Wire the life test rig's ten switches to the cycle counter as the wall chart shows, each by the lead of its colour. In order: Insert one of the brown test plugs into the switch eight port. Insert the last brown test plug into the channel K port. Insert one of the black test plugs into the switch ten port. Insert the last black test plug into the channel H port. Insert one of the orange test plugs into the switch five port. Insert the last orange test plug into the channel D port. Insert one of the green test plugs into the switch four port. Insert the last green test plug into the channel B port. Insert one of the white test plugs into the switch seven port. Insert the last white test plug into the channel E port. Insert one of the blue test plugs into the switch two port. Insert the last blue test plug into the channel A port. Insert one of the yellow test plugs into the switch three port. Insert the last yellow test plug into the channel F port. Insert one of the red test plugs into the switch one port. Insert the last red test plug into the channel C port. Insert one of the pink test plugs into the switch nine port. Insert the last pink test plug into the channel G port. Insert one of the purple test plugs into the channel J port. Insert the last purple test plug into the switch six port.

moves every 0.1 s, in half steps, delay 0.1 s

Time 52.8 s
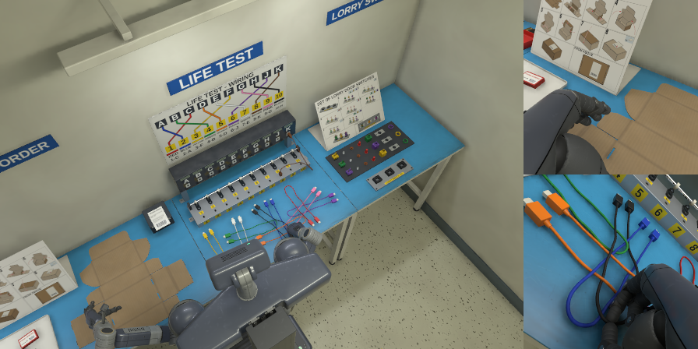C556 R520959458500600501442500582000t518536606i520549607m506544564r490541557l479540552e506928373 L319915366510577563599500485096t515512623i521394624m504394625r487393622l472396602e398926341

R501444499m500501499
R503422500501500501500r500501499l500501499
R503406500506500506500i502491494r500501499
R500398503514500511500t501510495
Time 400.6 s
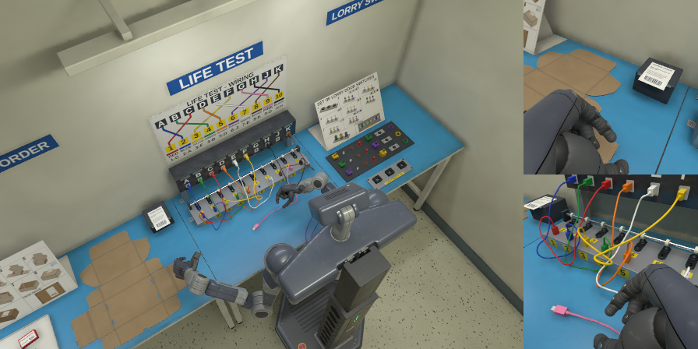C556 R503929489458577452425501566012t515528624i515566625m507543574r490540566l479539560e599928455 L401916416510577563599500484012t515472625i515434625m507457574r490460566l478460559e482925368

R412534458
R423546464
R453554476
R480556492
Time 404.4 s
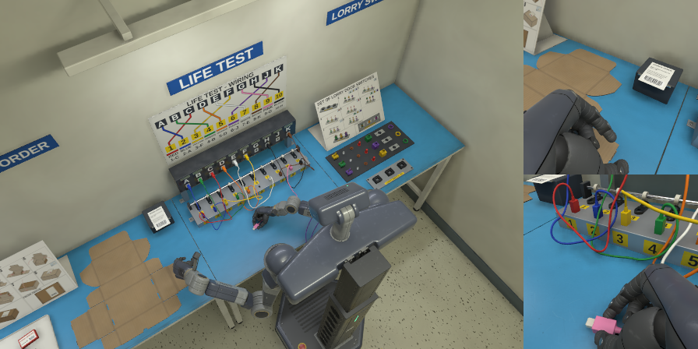C556 R474957476457577453426500567004t515532624i516559625m507543572r490540564l479539558e591927461 L401916416510577563599500484012t515472625i515434625m507457574r490460566l478460559e482925368

Rm500500497r500500497
Rm500500497r500500497l500500498
Rm500500497r500500497l500500498
R506492497
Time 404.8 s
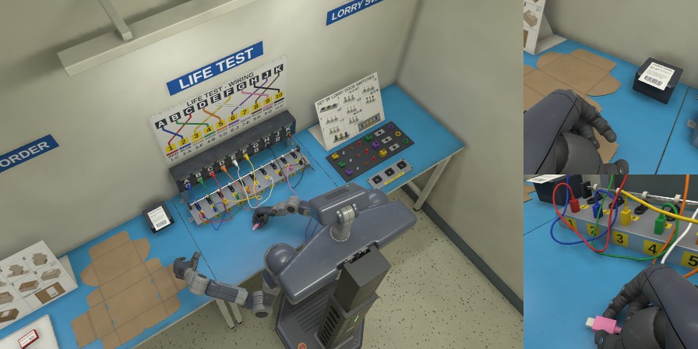C556 R474957476457577453426500567004t515533624i516559625m507544568r490540560l479540555e591927461 L401916416510577563599500484012t515472625i515434625m507457574r490460566l478460559e482925368

R507480493m500500497r500501497l500501498
R511464489
R518446484m500500497l500501498
R530428487493504501500
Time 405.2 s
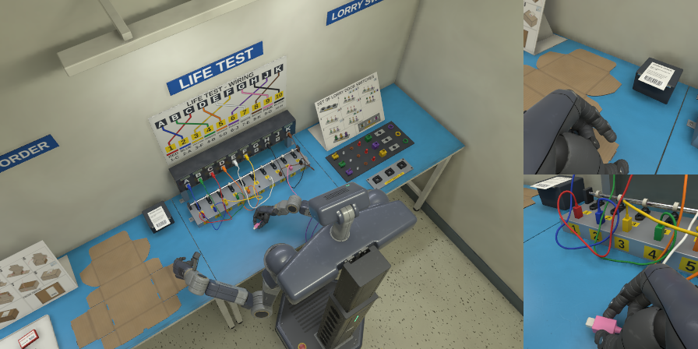C556 R476951474457577453426500567004t515533624i516559625m507544565r490541557l479540552e592927459 L401916416511577563599500484012t515472625i515434625m507457574r490460566l478460559e482925368

R544412495479516502500m500501498r499501499l500501499
R552408509466526503500
R557414522459532505500
R557428533455534503500r500502499
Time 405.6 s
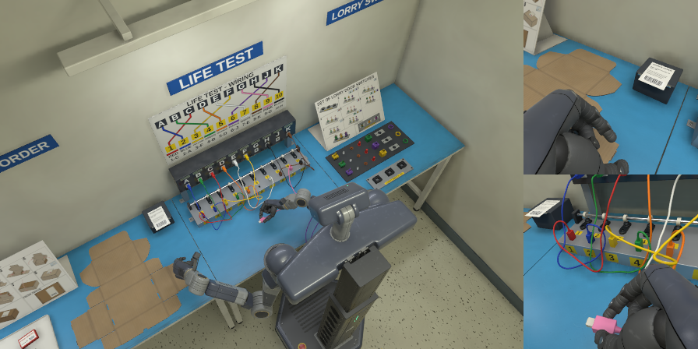C556 R485931474447566447437511577004t515533624i516559625m507545563r490542556l478542551e594929454 L401916416511577563599500484012t515472625i515434625m507457574r490460566l478460559e482925368

R554444545455534503500
R551458553453536505500
R547468558453536505500
R544474560455534503500
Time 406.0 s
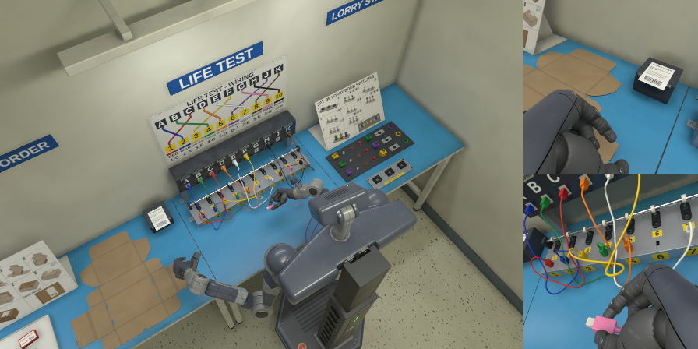C556 R496919485430545444459538583004t515533624i516559625m507545563r490543556l478542551e596929450 L401916416511577563599500484012t515472625i515434625m507457574r490460566l478460559e482925368

R540480562455536503500
R533486563456536505500
R526490565456536505500
R515492568456536505500e503494537
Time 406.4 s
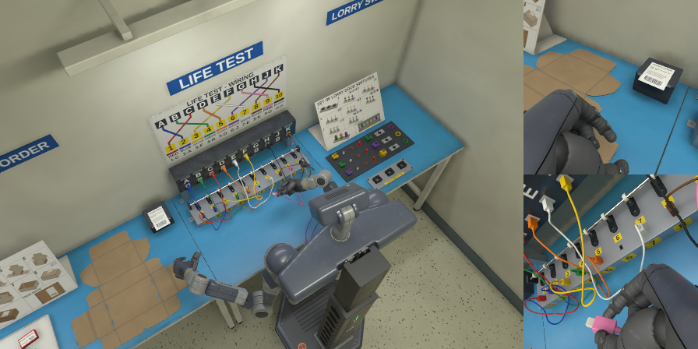C556 R504914501413522457481568571004t515533624i516559625m507545563r490543556l478542551e596929453 L401916416510577563599500484012t515472625i515434625m507457574r490460566l478460559e482925368

R505496569456536505500e502490541
R496500569456536505500
R485504569456536505500
R477508570455536503500
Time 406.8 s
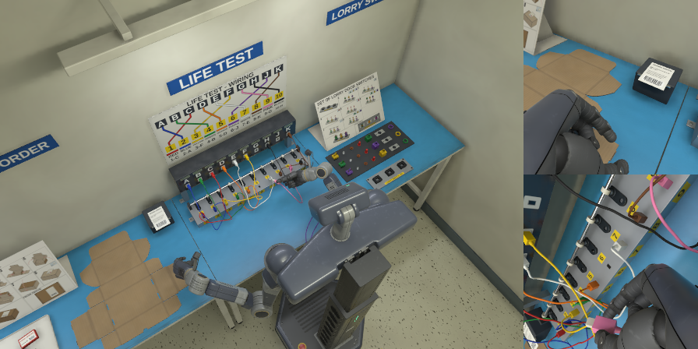C556 R503913516404508475494586551004t515533624i516559625m507545563r490543556l478542551e596927460 L401916416510577563599500484012t515472625i515434625m507457574r490460566l478460559e482925368

R471508572455536503500
R465510578456536505500
R460510584456536505500
R454508584462532505500
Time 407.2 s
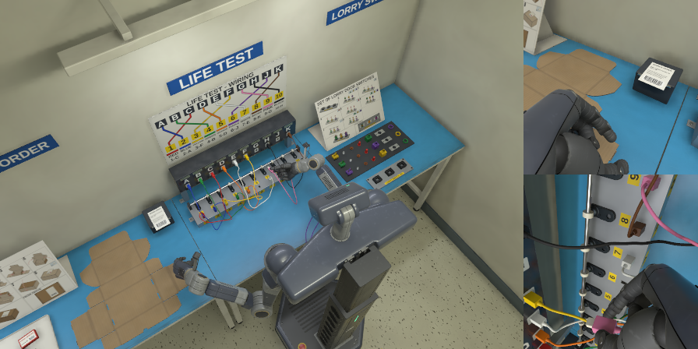C556 R495916534400500500500598519004t515533624i516559625m507545563r490543556l478542551e591923471 L401916416510577563599500484012t515472625i515434625m507457574r490460566l478460559e482925368

R454506581472524503500
R464504568483516500500
R472502551e476466541
R481500534i503483494e486472531
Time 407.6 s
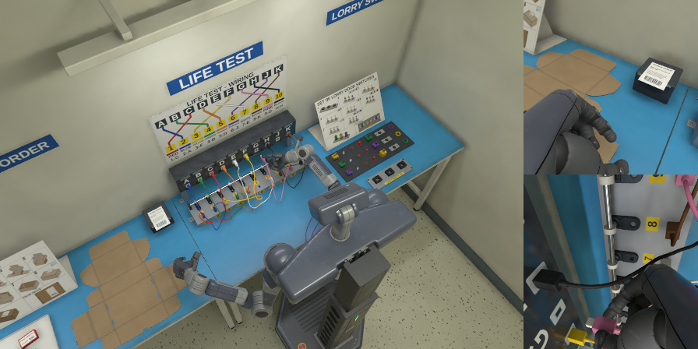C556 R486917552401500516500600500004t515533624i516559625m507545563r490543556l478542551e582914483 L401916417510577563599500484012t515472625i515434625m507457574r490460566l478460559e482925368

R489498523
R494498514
R499498507
hold
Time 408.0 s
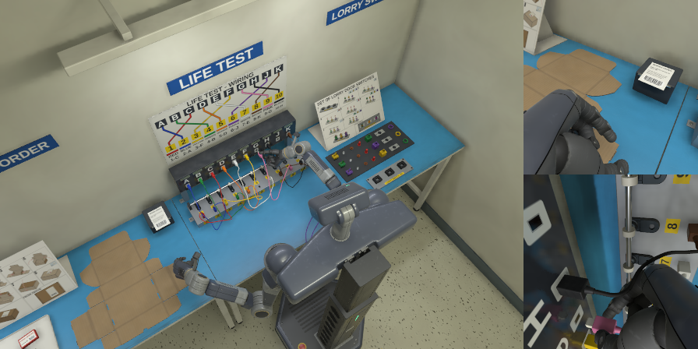C556 R483917556401500516500600500004t515533624i516559625m507545563r490543556l478542551e580910488 L401916416510577563599500484012t515472625i515434625m507457574r490460566l478460559e482925368

hold
R499500501497498500500
R496500507494496500500
R494498509494496500500
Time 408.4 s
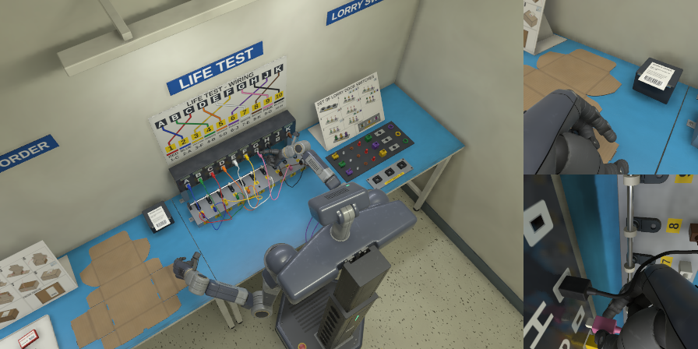C556 R482918557401500516500600498004t515533624i516559625m507545563r490543556l478542551e579909489 L401916416510577563599500484012t515472625i515434625m507457574r490460566l478460559e482925368

R497498506
hold
R503498500
hold
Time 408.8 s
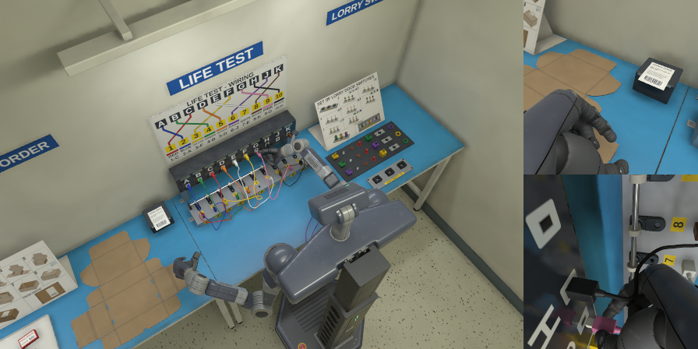C556 R481917558401501514500600497004t515533624i516559625m507545563r490543556l478542551e578907491 L401916416510577563599500484012t515472625i515434625m507457574r490460566l478460559e482925368

hold
R500498503
R500498506
R499498507499500499500
R496498507
